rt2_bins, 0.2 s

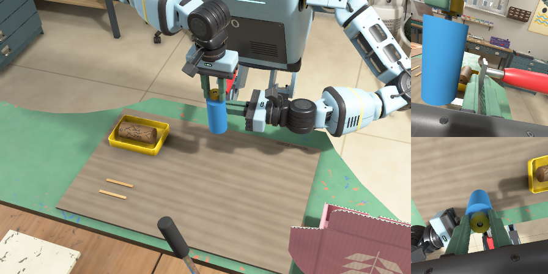R 475 49 244, 0 1 -100, 0 -100 -1, 29. L 417 44 153, 10 -100 0, -99 -10 2, 5. Base. Camera 1274 377 991, -63 -29 -72, -35 93 -7

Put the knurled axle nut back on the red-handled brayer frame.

0 128 128 128 129 128 43 254 128 128 128 128 128 128 255 128 128 128
